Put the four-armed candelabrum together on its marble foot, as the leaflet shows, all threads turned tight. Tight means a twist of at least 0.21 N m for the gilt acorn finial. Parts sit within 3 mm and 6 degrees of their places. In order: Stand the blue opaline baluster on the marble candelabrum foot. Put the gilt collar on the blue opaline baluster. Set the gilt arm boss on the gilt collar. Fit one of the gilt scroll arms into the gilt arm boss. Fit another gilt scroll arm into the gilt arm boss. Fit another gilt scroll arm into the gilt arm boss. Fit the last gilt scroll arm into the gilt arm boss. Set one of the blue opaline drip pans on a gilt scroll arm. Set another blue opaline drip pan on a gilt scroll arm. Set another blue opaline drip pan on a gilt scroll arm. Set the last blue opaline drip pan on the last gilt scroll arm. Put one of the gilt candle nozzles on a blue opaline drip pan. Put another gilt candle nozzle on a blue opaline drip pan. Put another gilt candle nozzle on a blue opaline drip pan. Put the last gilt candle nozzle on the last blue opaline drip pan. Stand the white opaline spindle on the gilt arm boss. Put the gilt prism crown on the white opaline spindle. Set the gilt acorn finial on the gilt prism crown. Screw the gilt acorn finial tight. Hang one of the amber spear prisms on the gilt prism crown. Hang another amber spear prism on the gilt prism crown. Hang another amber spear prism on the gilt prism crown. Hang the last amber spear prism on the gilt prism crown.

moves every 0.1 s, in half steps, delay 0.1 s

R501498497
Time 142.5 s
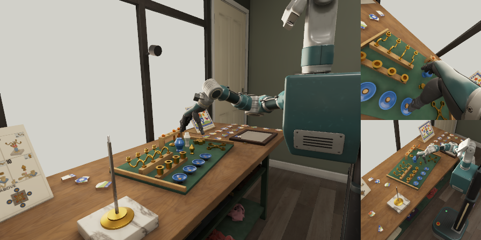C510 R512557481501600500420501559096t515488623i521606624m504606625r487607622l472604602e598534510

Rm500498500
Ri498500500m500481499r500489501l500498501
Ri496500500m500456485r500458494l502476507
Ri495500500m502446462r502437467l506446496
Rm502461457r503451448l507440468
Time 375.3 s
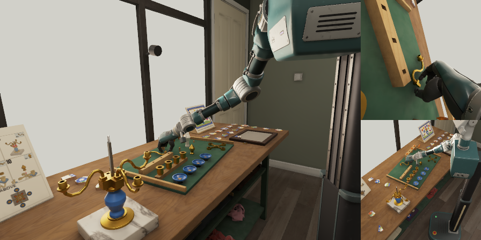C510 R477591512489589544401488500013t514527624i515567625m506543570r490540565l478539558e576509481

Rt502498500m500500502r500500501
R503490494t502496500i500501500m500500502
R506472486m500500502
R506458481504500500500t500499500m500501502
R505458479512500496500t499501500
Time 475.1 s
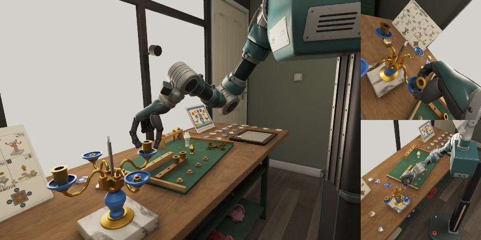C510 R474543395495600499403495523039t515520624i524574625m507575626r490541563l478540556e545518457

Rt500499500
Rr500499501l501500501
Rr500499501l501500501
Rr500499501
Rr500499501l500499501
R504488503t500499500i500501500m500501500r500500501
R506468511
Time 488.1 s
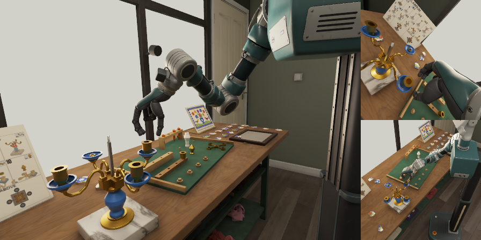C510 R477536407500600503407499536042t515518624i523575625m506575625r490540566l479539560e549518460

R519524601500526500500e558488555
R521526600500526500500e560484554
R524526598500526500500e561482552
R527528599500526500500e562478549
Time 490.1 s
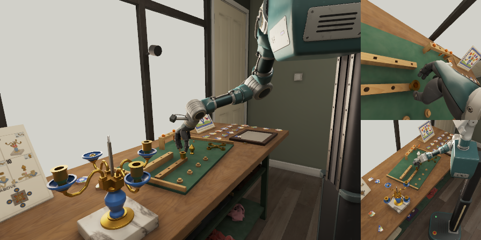C510 R501577481501600501451500587042t515518624i523575625m506575625r490540566l479539560e590507482

hold
R501496497
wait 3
R502514499
R502530499500502500500
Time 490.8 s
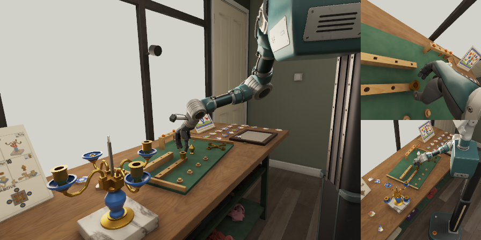C510 R501577481501600501451500587042t515518624i523575625m506575625r490540566l479539560e590507482

R503536496
R501530497
R501516497
R501504497
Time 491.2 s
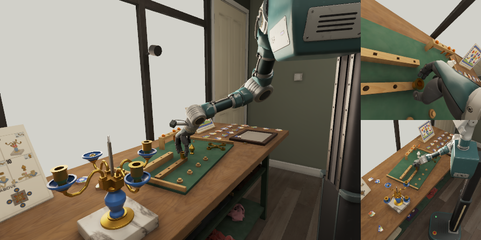C510 R501584481502600500452500588042t515518624i523575625m506575625r490540566l479539560e589510479

hold
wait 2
Rt500503500i500498500m500497500
Rt500508500i500493500m500492500
Rt500512500i500489500m500488500
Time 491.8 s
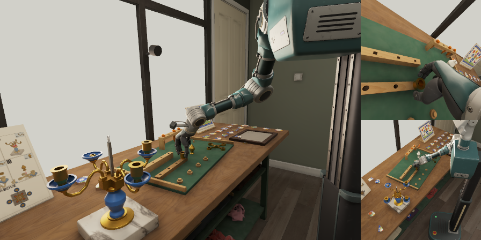C510 R501584481501600500452500588039t515520624i523574625m506573625r490540566l479539560e589510479

Rt500511500i500489500m500489500
Rt500501500i501500500m500499500
Rt501506498i500500499m500498498r500500499l500500498
Rt501512496i499497499m500496497r500500497l500500497
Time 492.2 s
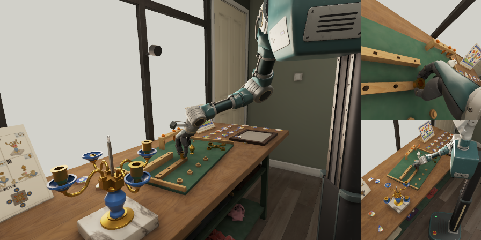C510 R501584481501600500452500588024t515527625i524566625m506566626r490540566l479539560e589510479

Rt501513496m500494497
Ri499494499m500492498r500500497l501500497
Ri499493498r500500497
Rr500500497l501501498
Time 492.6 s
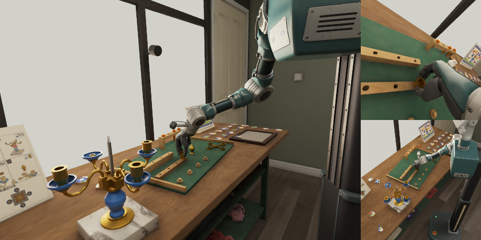C510 R501584481502600500452500588021t515530624i523566625m507565625r490540562l479539556e589510479

Rr500500497l500500498
hold
R501494497i500495499r500501497l500500498
R501476497
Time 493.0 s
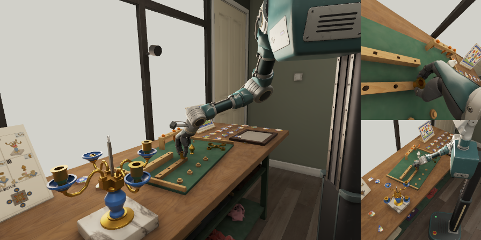C510 R501584481502600500452500588021t515529624i523565625m507565625r490540559l479539554e589510479

R500452496500498500500
R489430483500492500500r499501499l500501499e496472527
R476418467500484500500
R465424451500472500500
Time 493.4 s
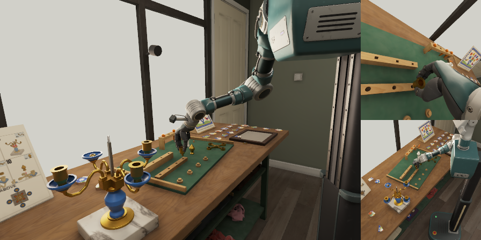C510 R499573479501600501448500586021t515529624i524565625m507565625r490541557l479540552e588505483

R459438440500466500500m499493497r500501499l500501499
R456448437500464500500
R454454434498462501500
R451456433498462501500
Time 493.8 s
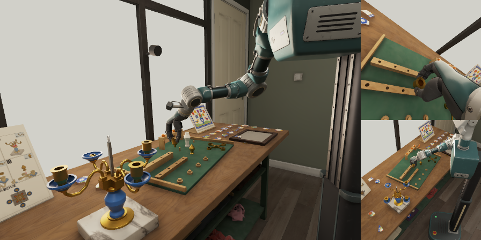C510 R489560467501600501429500570021t515529624i524565625m506564625r490542556l478542551e581505484

R453460432498462501500
R450460431498462501500
R450460431498462501500e448500496
R450462431498464501500e444498493
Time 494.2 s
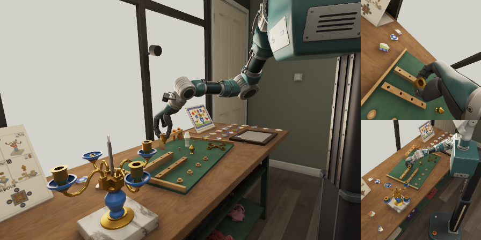C510 R478551453501600500412501547021t515529624i524565625m506564625r490542556l478542551e570506482

R451462433498464501500
R452462430498462501500
R452464430500462500500
R450466431500462500500
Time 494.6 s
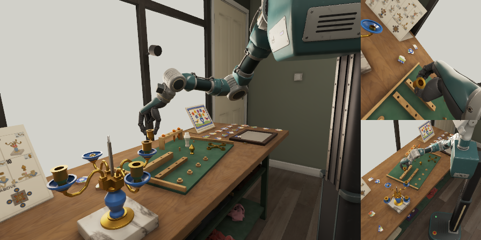C510 R467544438501600499402501521021t515529624i524565625m506564625r490542556l478542551e557506479

R449466429498462501500
R449468429498464501500
R449470429498464501500
R449470429498462501500t499512497r500501500
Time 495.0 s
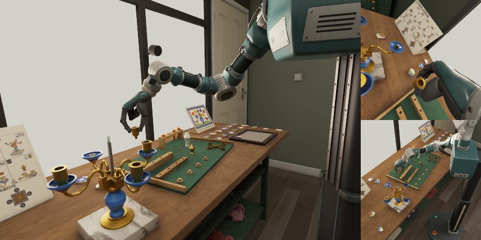C510 R455537424502600499400502493021t515529624i524565625m506564625r490542556l478542551e543505473

R449474428498462501500
R448478426500464500500
R448484426500464500500
R446496422498466501500
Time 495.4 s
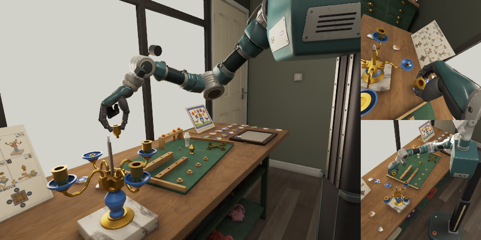C510 R443532409503600499406502465021t514529624i524565625m506565625r490543556l478542551e528501463

R447510424498470501500
R460524442498480501500
R477534465500492500500
R493524486500498500500t502512497
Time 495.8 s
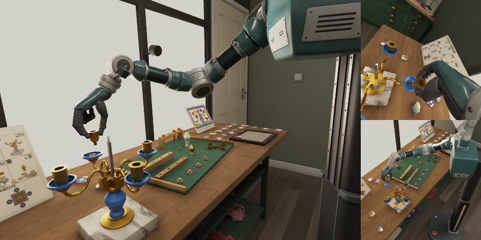C510 R433536395503600499415502448021t514529624i524565625m506565625r490543556l478542551e519500453

hold
hold
hold
R504506498497500504500
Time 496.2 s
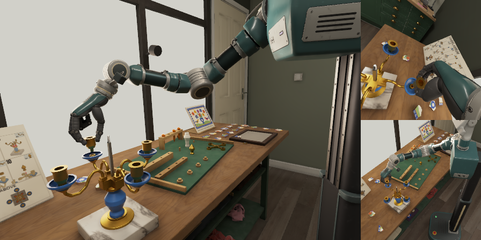C510 R432538395503600499415502448021t515529624i524565625m506565625r490543556l478542551e519500452

R505510497496500505500
R506514499495500503500
R504514498
R503518496
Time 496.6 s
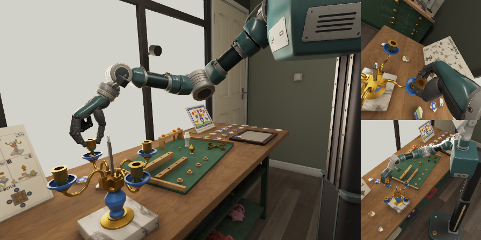C510 R433540395501600495415499448021t515529624i524565625m506564625r490543556l478542551e522502453

R503516496
R503510496
hold
hold
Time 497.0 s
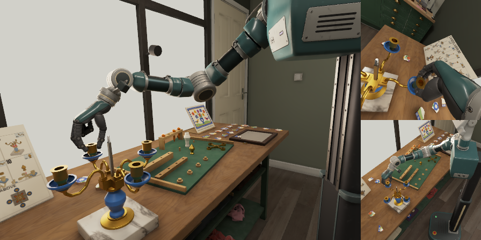C510 R433543394501600495415498448021t515529624i524565625m506564625r490543556l478542551e522503452

hold
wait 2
R504500498
Ri499494498
hold
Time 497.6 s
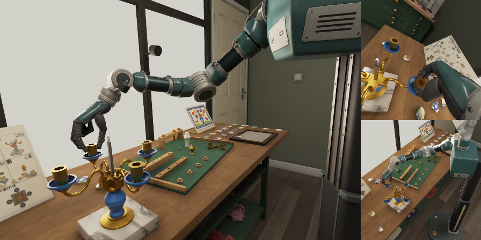C510 R433543394501600495415498448021t515529624i524565625m506564625r490543556l478542551e522503452

hold
Rt500506499i499497499m500497499
Rt500501500i500500501m500500501
Rt500499500i500501500m500501500
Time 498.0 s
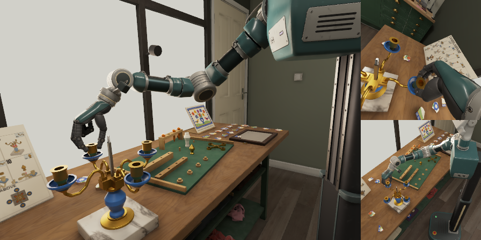C510 R433543394501600495415498448022t514528624i524565625m506565625r490543556l478542551e522503452

Rt500499500i500502500m500502500
Rt500498500i500502500
Rt500497500i500503500m500503500
Rt501493500i500506500m500507500r500499502l500499503
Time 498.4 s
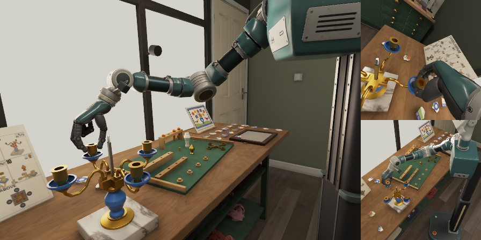C510 R433543394501600495415499448027t514526624i524568625m506568625r490543556l478542551e522503452

Ri500506500r500498506
Rr500499505l501498506
hold
Rr500500502l500500503
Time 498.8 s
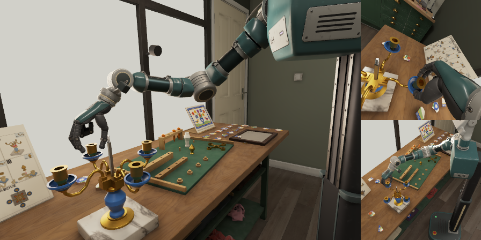C510 R433543394501600495415499448039t515520624i524574625m506574626r490541562l479539557e522503452

Rr500500502l500500502
Rr500500502
Rr500500502
Rl501500501
R503486501t500494500i500506500m500506500r500499501
R505460504500502500500t500491500i500508500m500509500r500499501
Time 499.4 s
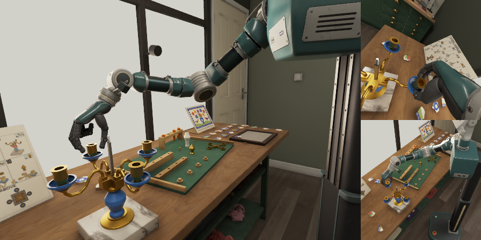C510 R433542395501600495415499448042t515519624i524575625m506575626r490541565l479539559e522503453

R516446526501506502500t500493500i500507500r500499501
R534452557501512502500
R545470582500522500500e545496569
R548486588500530500500
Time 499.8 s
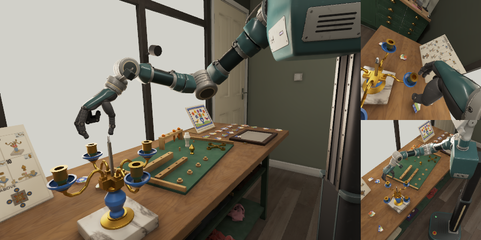C510 R439533406500600495410498456056t515512624i524582625m506583626r490540566l479539559e528502463

R545498582502536499500
R543502577502538499500
R541504578502536499500
R542508580502536499500
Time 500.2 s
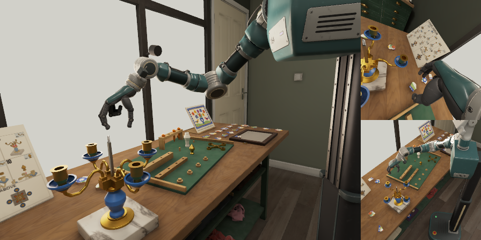C510 R448533424499600496402498482056t515512624i524582625m506583626r490540566l479539559e541503474

R542510580502538499500
R544512579502538499500
R543512577502536499500
R541514578502536499500
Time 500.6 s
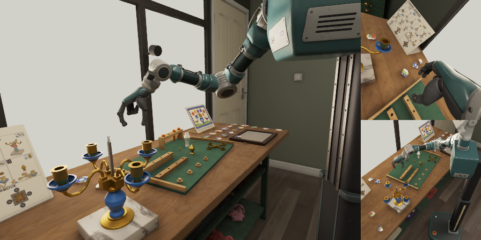C510 R458536441498600497401498510056t515512624i524582625m506583626r490540566l479539559e554503481

R541514578502536499500
R541516578502538499500e551484528
R543516577501538497500
R541516578501536497500
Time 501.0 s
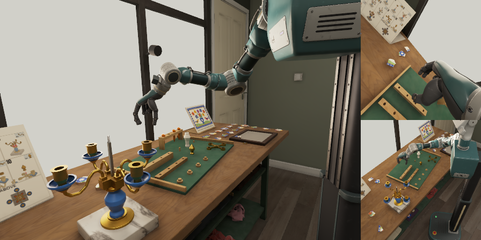C510 R467539459498600498407499537056t515512624i524582625m506583626r490540566l479539559e565500486

R541516578502536499500
R543516577502538499500
R543518577502538499500
R541518578502536499500
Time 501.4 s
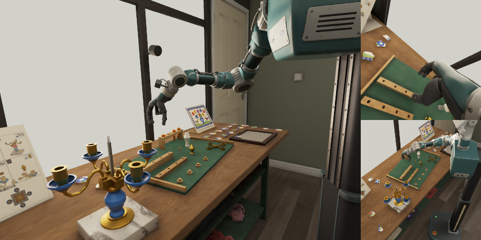C510 R476543476499600499421499561056t515512624i524582625m506583626r490540566l479539559e575498490

R541518578502536499500
R541518578502538499500e530482514
R541520578502538499500
R541520578501538497500
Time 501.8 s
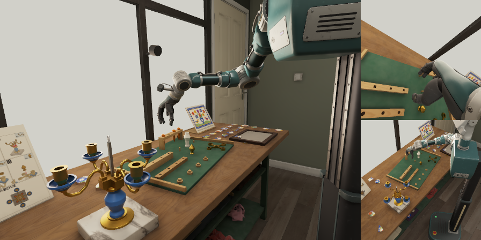C510 R484547494499600500441499581056t515512624i524582625m506583626r490540566l479539559e581494492

R542520575499536498500
R540520576500536500500
R541520578502538499500
R541520578502538499500
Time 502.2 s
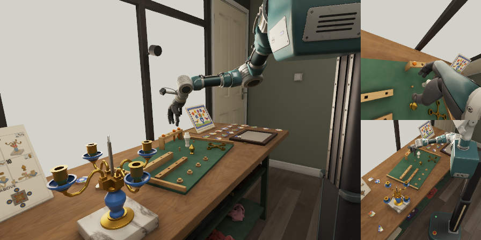C510 R493552511500600500466500594056t515512624i524582625m506583626r490540566l479539559e585493493

R540522576502536499500e505496502
R543526577501536497500e500498500
R542532580499534498500e499504498
R542540580500530500500e497508495
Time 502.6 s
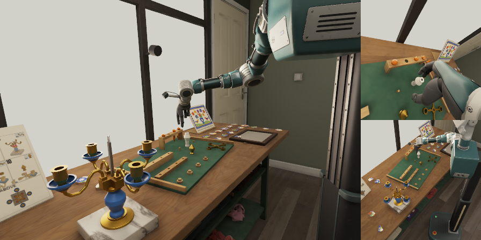C510 R502558528501600500492500600056t515512624i524582625m506583626r490540566l479539559e586493493

R537544566502520499500
R527544542502510499500
R514534518
R505516504
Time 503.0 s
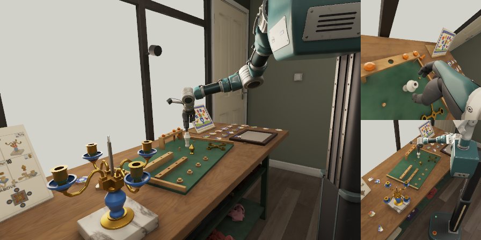C510 R508567539501600500502500600056t515512624i524582625m506583626r490540566l479539559e585495491

hold
hold
hold
hold
R501512497500502500500
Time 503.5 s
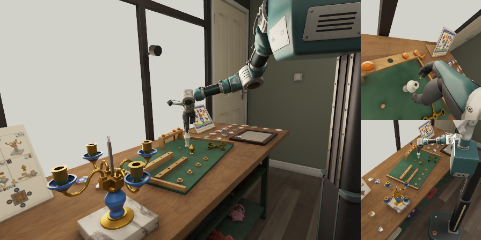C510 R508568539501600500501500600056t515512624i524582625m506583626r490540566l479539559e585496491

R502528499
R501536497498500501500
R502536499
R504534498
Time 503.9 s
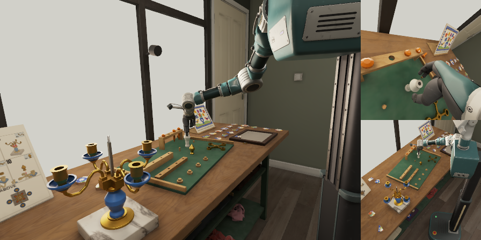C510 R508575539501600499502501600056t515512624i524582625m506583626r490540566l479539559e582500488

R501528497
R500516496
hold
hold
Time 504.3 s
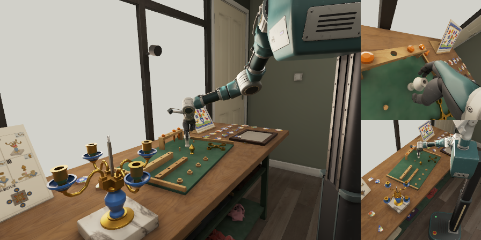C510 R508579539501600499502501600056t515512624i524582625m506583626r490540566l479539559e581502487

hold
hold
hold
R502496499
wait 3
Rt500507500i500494500m500494500
Rt500512500i500489500m500489500
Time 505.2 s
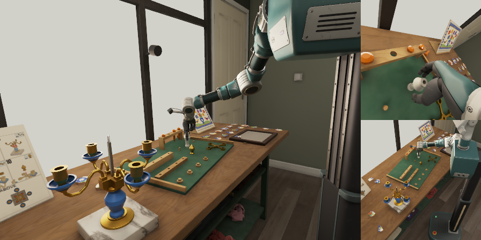C510 R508579539501600499502501600055t515512624i524582625m506583626r490540566l479539559e581501487

Rt500512500i500488500m500488500
Rt500501500i500499500m500499499
Rt500505499i499499500m500499499r500500499l500500499
Rt501512497i499496499m500496498r500500497l500500497
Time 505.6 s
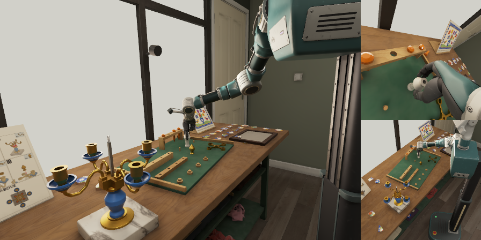C510 R508579539501600499502501600039t515520624i524573625m506574625r490540566l479539559e581501487

Rt501516496i499493498m500494498
Rt501514497m500494498r500500497l501500497
Rt501515497i499491498m500491498r500500497
Rr500500497l501501498
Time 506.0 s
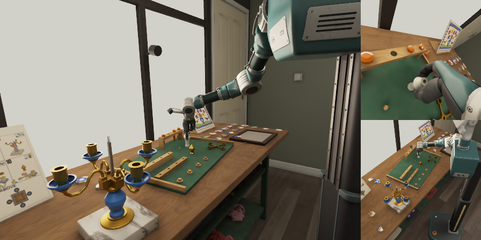C510 R508579539501600499502501600035t515523624i524572625m506573625r490540561l479539556e581502487

Ri499492499m500492498r500500497l500500498
Rt501516497l500500498
Rr500501497l500500498
R503486496
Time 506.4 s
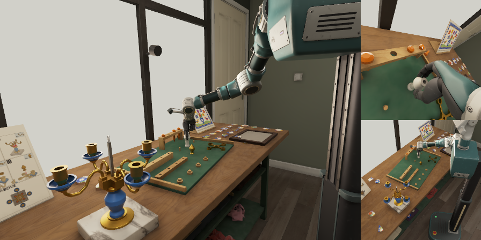C510 R508579539501600499502501600035t515522624i523572625m506572625r490540558l479540553e581501487

R503464496
R499440494r499501499l500501499
R494422489500496500500
R485416472500488500500e516460526
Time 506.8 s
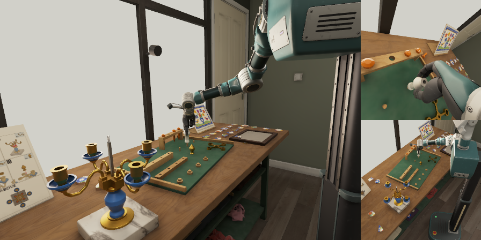C510 R507568538501600500501500600035t515522624i523572625m506572625r490541557l479541552e584497490

R472418447500478500500r500502499l500501499e513462525
R466428430500470500500e508470519
R463440425500466500500e505476513
R462450423500462500500
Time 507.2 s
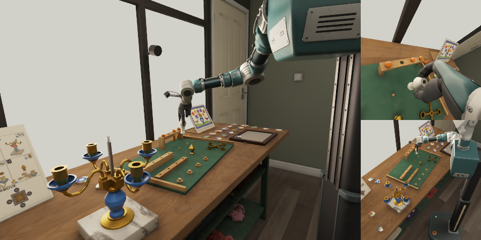C510 R500553525501600500481500598035t515522624i523572625m506572625r490543556l478542551e587490494

R464458422500462500500
R464462419498462501500
R464464419497462499500
R465464417500460500500
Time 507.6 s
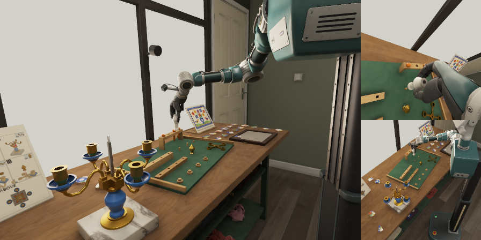C510 R491545509502600500454501589035t515522624i523572625m506572625r490543556l478542551e585488495

R467466416500460500500
R467468416500462500500
R467468416500462500500
R469468415498462501500
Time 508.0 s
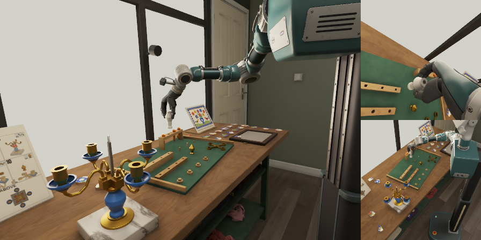C510 R484538491502600501430501571035t515522624i523572625m506572625r490543556l478542551e581490495

R471468414498462501500
R471470414500462500500
R472470413500460500500
R472470413498460501500e464506492
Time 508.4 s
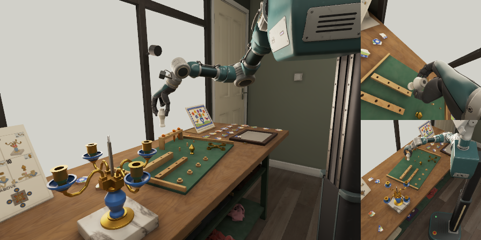C510 R477532473502600501412501548035t515522624i523572625m506572625r490543556l478542551e574493493

R474472412498462501500e459508490
R474472412500462500500t500516496e456512485
R476472411500462500500e452512482
R476472411498462501500
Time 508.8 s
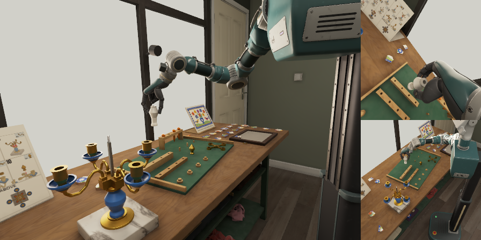C510 R470526455502600501402502521035t515522624i523572625m506572625r490543556l478542551e564495489

R478474410498462501500
R478474410500462500500
R479474409500462500500
R479474409500462500500
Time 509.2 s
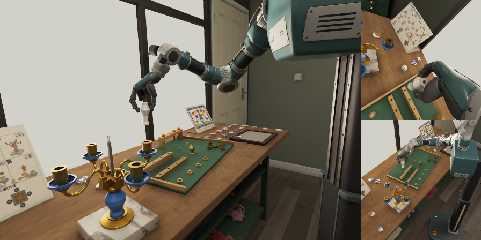C510 R465521436502600501400502492035t515522624i523572625m506572625r490543556l478542551e552498484

R481474408498460501500
R481476408498460501500
R484478409500462500500
R486478408500462500500
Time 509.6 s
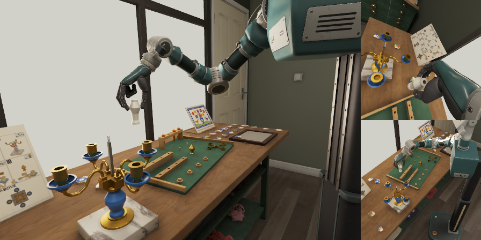C510 R460516417502600501407502464035t515522624i523572625m506572625r490543556l478542551e538498476

R485480406498462501500
R487482405498462501500
R487482403500462500500
R487484398500464500500
